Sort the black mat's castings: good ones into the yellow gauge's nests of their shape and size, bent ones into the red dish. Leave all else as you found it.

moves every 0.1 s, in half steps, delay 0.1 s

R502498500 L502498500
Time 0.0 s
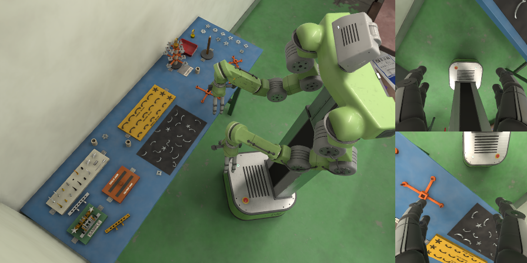C562 R554845481500600500514500401126t518426647i518574647m482574647r482426647e626809477 L565844400500600500486500599126t518574647i518426647m482426647r482574647e637801381

hold
hold
L502500500
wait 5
R500500500 L500498498
R492500499t500506500i500494500m500494500r500506500 L493498493500496500500
R478500498t500512500i500489500m500489500r500511500 L480498484500492500500
R458500498500500502500t500511500i500489500m500489500r500511500e462496502 L463500467500486500500
R439500496498500504500t500509499i500490499m500490499r500510499e450492503 L445500447500480500500
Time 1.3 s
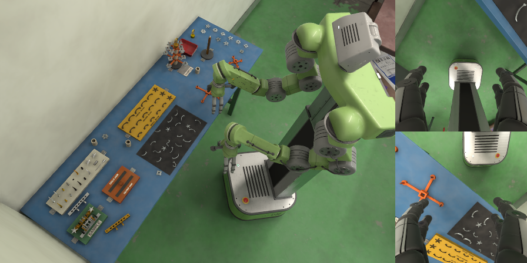C562 R552845481500600500514500401118t518433647i518567647m482567647r482433647e624810477 L563844399500600500484500599126t518574647i518426647m482426647r482574647e635801381

R427500495499500506500t500506500i500489500m500489500r500511500e440488502 L437500428500474500500
R423500493t500505500i500489500m500489500r500511500e440486502 L437500411500472502500
R431500492501500506500t500505500i500488500m500488500r500512500e446486501 L449498402498470502500
R443498493501500506500t500507500i500489498m500489498r500511498 L462498395498468502500
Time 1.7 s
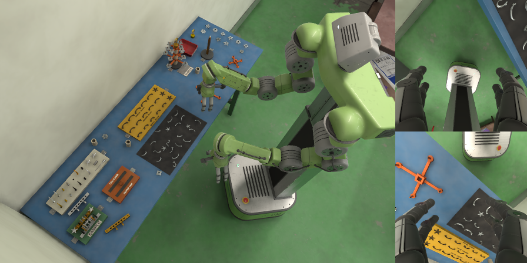C562 R536845480498600499514500401092t518444647i518552647m482552647r482448647e609806478 L549844383501600501465500594126t518574647i518426647m482426647r482574647e623800379

R463498491499500508500t500508500i500489493m500489493r500511493 L484498393498468502500
R479498490t500508500i500488487m500488487r500512487 L504498391498470502500
R489500491499500506500t500509497i500488486m500488486r500512486 L518496394498470500500
R493500491501500506500t500509493i500489491m500489491r500511491 L526498395500468500500
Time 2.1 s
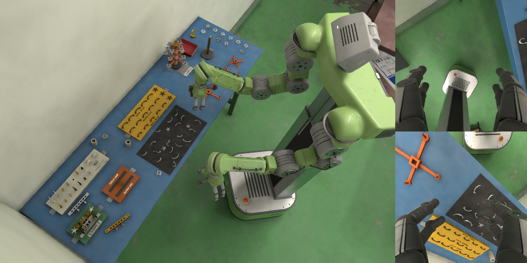C562 R528846478495600499514500401066t518453647i518535637m482535637r482465637e605807477 L546844361500600500445500584126t518574647i518426647m482426647r482574647e620800374

R493500491499500506500t500509490i500490496m500490496r500510496 L533500399500468500500
R493502491t500511487i500490499m500490499r500510499 L537500398498470500500
R493500491498500504500t500511491i500487500m500487500r500513500 L543498402498470500500
R493502491500500504500t500508495i500495500m500495500r500505500 L547498403498470500500
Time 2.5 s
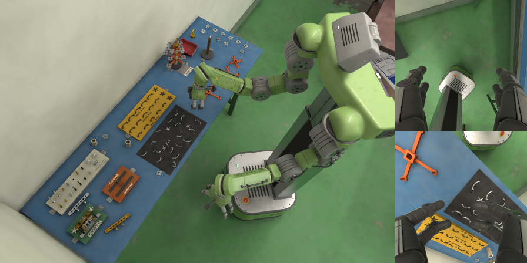C562 R526846476492600498514500401039t518468634i518523631m482523631r482477631e605808477 L553844339500600501428499569126t518574647i518426647m482426647r482574647e622800368

R493500491501500506500t500506499i500495500m500495500r500505500 L556498406498468500500
R493500491501500506500t500507500i500497500m500497500r500503500 L560500408498468498500
R493500491499500506500t500511500 L564500414498468498500
R493500491t500503498i500496498m500496498r500504498 L569498417498470498500
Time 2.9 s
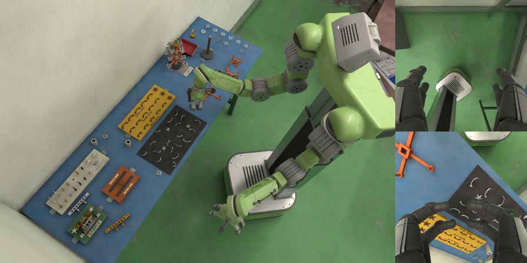C562 R524846474488599499514500401023t518477631i518516631m482516631r482484631e605810476 L564844320500600501414499551126t518574647i518426647m482426647r482574647e625800364

R493502493498500504500t500506496i500489494m500489494r500511494 L573498421498470500500
R493500493498500504500t500503500i500499500m500499500r500501500 L577498424500470500500
R493500493499500506500t500503499i500498499m500498499r500502499 L582500430500470500500
R495500490t500501502i500505503m500505503r500495503 L584498434498470498500
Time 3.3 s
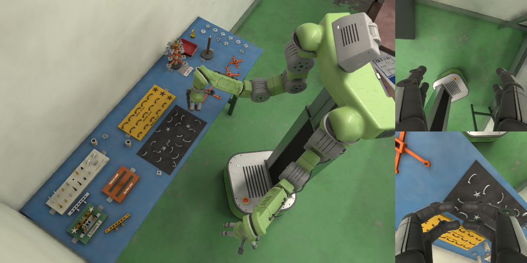C562 R523847472485599498514500401010t518484629i518510629m482510629r482490629e605811476 L579844304499600501405499531126t518574647i518426647m482426647r482574647e629800360

R495500490500500504500t500501501i500504502m500504502r500496502 L583498442498470498500
R493498493500500504500 L578498449498472498500
R495500494 L567500462500478498500
R498500496498500502500 L554500473500484498500
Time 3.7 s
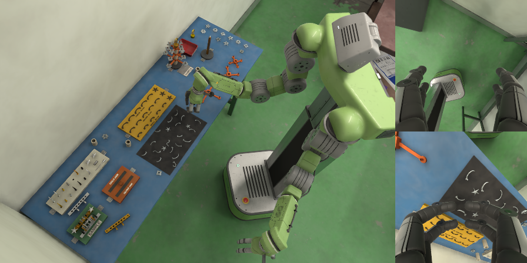C562 R521847470482598498514500401013t518485630i518514631m482514631r482486631e604811475 L595844292500600500401500511126t518574647i518426647m482426647r482574647e632800357

R498500498498500502500 L537498485498488500500
L523498492498492500500
L510498497
hold
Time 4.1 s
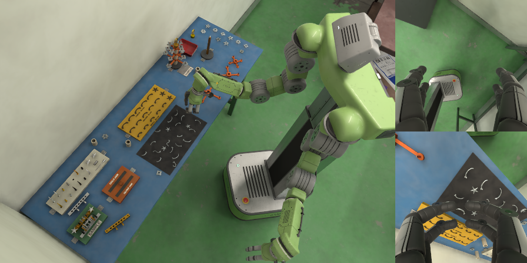C562 R520847470481598497514500401013t518485630i518515631m482515631r482485631e604811475 L602844289500600500400500504126t518574647i518426647m482426647r482574647e634800356

hold
hold
L502498502
hold
R504498504 L504496504
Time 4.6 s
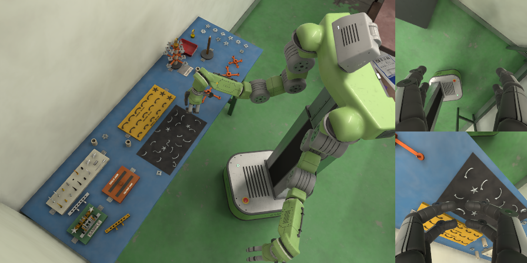C562 R520847470481598497514500401013t518485630i518515631m482515631r482485631e604811475 L602844288500600500400500504126t518574647i518426647m482426647r482574647e634800356

hold
hold
hold
hold
B504500497
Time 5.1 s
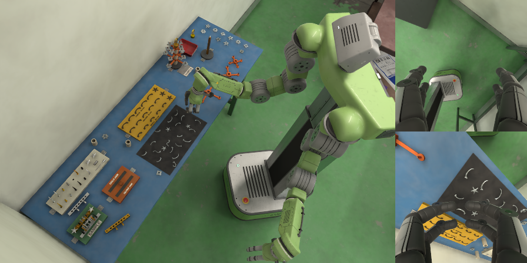C562 R521847470481598497514500401013t518485630i518515631m482515631r482485631e605812476 L602844289500600500400500504126t518574647i518426647m482426647r482574647e634800356

B512500492
B522499486
B531498481
B539498475
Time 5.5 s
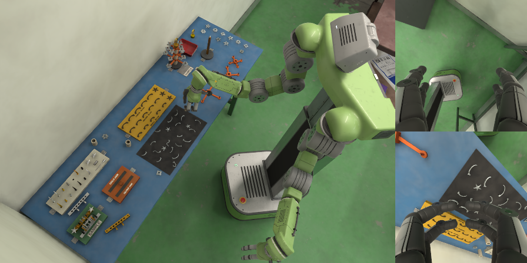C562 R516846474481598498510500401013t518485630i518515631m482515631r482485631e599812477 L591844290499600500400499507126t518574647i518426647m482426647r482574647e624800357

B546498471
B551498467
B555497465
B558496462
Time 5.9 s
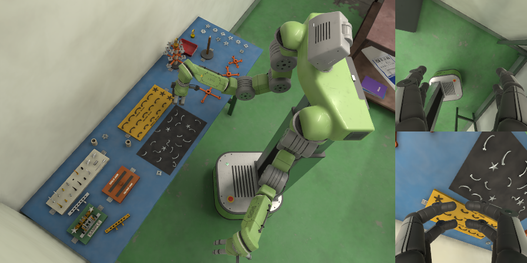C562 R499847485481598500501500400013t518485630i518515631m482515631r482485631e583812480 L557844295500600500401500516126t518574647i518426647m482426647r482574647e597800358

B560496461
B560496461
B558496463
B556497464
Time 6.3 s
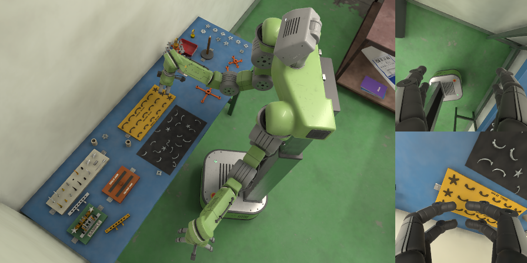C562 R481847501481598501490500400013t518485630i518515631m482515631r482485631e564811487 L518844306500600500404500527126t518574647i518426647m482426647r482574647e565800364

B552497466
B546498470
B540498475
B532499479
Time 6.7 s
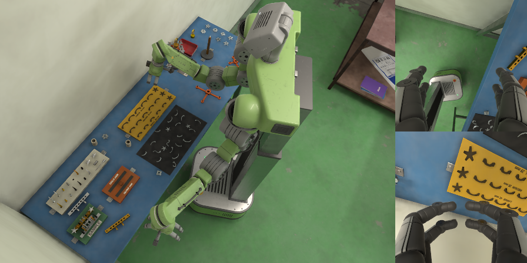C562 R469847514482598503482500402013t518485630i518515631m482515631r482485631e553812492 L490844316500600500406500535126t518574647i518426647m482426647r482574647e545800370

B524499484
B515499490
hold
hold
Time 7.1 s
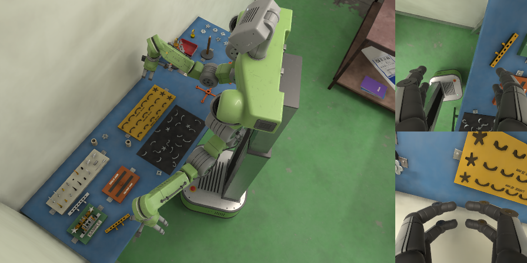C562 R464847521482598504478500402013t518485630i518515631m482515631r482485631e545812496 L477844322500600500408500539126t518574647i518426647m482426647r482574647e531800375

hold
hold
hold
hold
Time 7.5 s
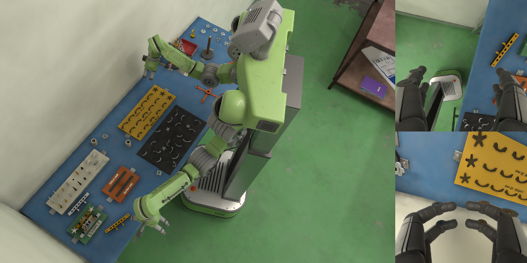C562 R465847520481598504478500402013t518485630i518515631m482515631r482485631e545811496 L478844322500600500408500538126t518574647i518426647m482426647r482574647e531800374

hold
hold
hold
R504498498500498500500
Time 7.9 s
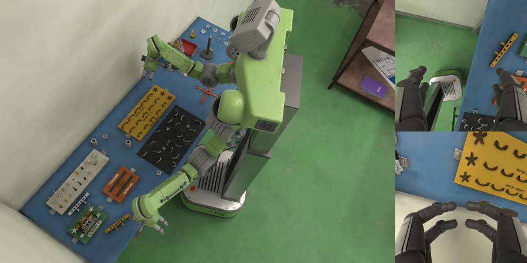C562 R464847520482598504478500402013t518485630i518515631m482515631r482485631e545812496 L477844322500600500408500538126t518574647i518426647m482426647r482574647e531800374

R503500492500490500500
R503502483500478500500
R506506466500458500500
R509508449500438500500
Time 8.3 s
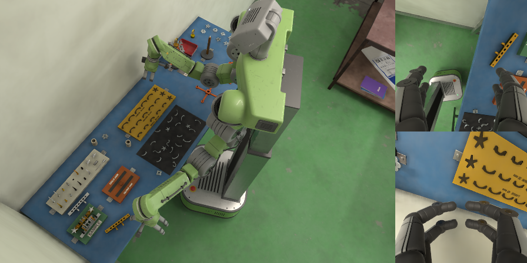C562 R464847518481598502489500401013t518485630i518515631m482515631r482485631e545811496 L478844322500600500408500538126t518574647i518426647m482426647r482574647e531800374

R514510433501420502500
R517512425501410502500
R520516422500406500500
R521518423500404500500
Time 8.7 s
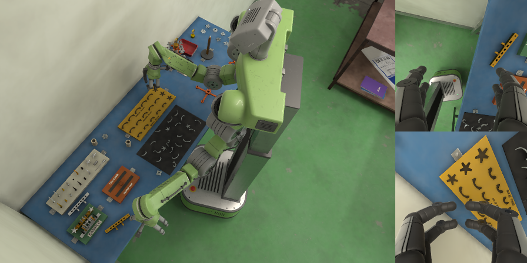C562 R467850501484598491552501415013t518485630i518515631m482515631r482485631e550811493 L478844322500600500408500538126t518574647i518426647m482426647r482574647e531800374

R522522425498404501500
R524522426498404501500
R526522430500404500500
R527522432500404500500
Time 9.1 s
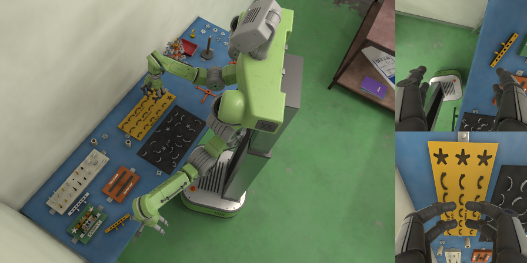C562 R472855486493598483594501467013t518485630i518515631m482515631r482485631e551810490 L478844322500600500408500538126t518574647i518426647m482426647r482574647e531800374

R528524433499404498500
R527524436497404499500
R526524439498404501500
R525522441498404501500
